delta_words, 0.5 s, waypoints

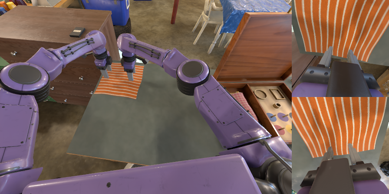R -83 535 498, 0 100 0, 14 0 99, 50. L -231 535 519, 0 100 1, -14 1 -99, 50. Base. Camera 582, 0 84 54, 100 0 0

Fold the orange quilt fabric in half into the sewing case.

R left 2 down 33 away 1 tipaway 0 L left 1 down 34 away 2 ccw 1 B500500500
